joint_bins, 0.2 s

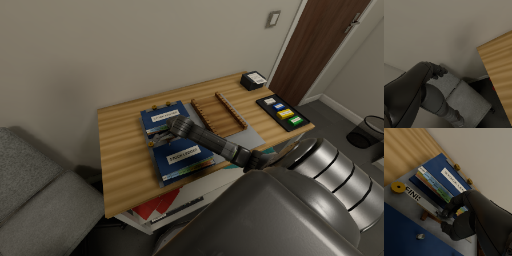R joints 12 29 -23 106 2 -73 38, 480 -272 50, 8 -12 -99, 98 -18 10, 13, tips 15 34 123, 23 61 125, 6 63 126, -10 43 56, -22 42 51. L joints 86 34 -50 97 58 -106 47, 525 173 440, 0 0 -100, -100 0 0, 96, tips 15 12 123, 21 -106 124, 4 -106 125, -13 -107 122, -28 -104 102. Torso joints 375. Base. Head -38 50. Camera 54 -48 662, 50 -40 -77, -62 -79 0

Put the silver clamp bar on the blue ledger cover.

127 128 128 125 127 132 129 0 128 128 128 128 128 128 128 128 128 128 128 128 128 128 128 128 128 128 128 128 128 128 255 128 128 128 128 128 128 128 128 128 128 128 128 128 128 128 128 128 128 128 128 128
